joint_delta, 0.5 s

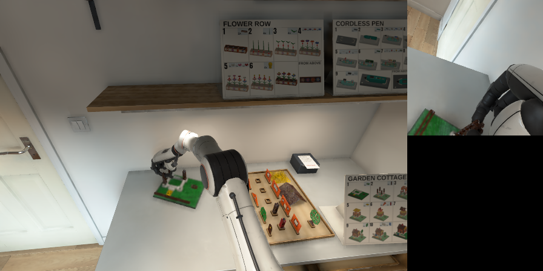R joints -13 54 63 31 53 -94, 777 298 90, 2 4 -100, 42 91 4, 3, tips 24 48 154, 26 80 157, 9 64 89, -15 61 79, -31 59 72. Torso joints 536. Base. Camera 32 150 823, 84 -7 -54, -9 -100 0

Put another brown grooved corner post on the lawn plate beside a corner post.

R499503499502497499497t501507498i501493497m500500500r500500500l501500500 B500500500
